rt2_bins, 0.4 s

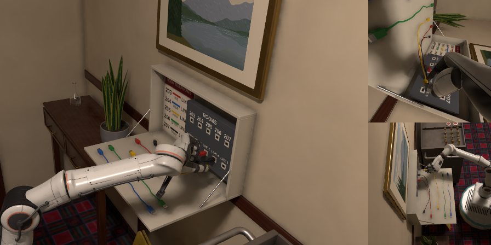R 695 172 121, 84 19 -51, -23 97 0, 0, tips 22 51 176, 23 80 177, 9 64 89, -14 60 80, -31 59 72. Base. Camera 298 -846 821, 27 86 -44, 96 -26 7

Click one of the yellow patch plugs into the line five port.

0 156 131 119 127 127 153 255 128 128 128 128 128 128 128 128 128 128 128 128 128 128 128 128 128 128
